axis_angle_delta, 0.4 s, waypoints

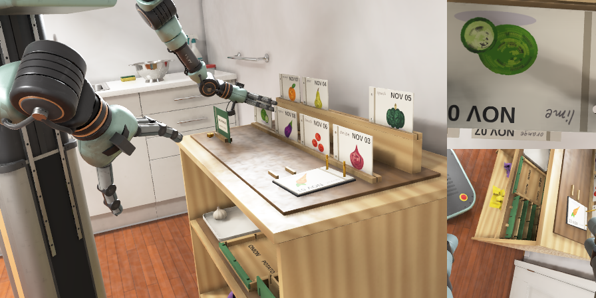R 298 -100 188, -11 71 -70, 35 69 64, 126, tips 0 -75 146, 12 74 147, -12 74 147. L 139 820 111, 63 65 -43, -72 69 0, 126, tips 0 89 137, 12 -87 138, -12 -89 136. Base. Camera 711 -587 390, -46 84 -28, 89 45 -10

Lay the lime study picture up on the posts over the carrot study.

right position: 0.0 -0.1 0.0; rotation: 0.93 0.37 -0.08 0.1
left position: 2.7 -5.2 2.9; rotation: 0.83 0.30 -0.46 7.9; thumb: 0.0 -1.0 0.5; index: 0.0 0.7 0.4; middle: 0.0 0.8 0.5
base: 0.0 0.0 -0.1
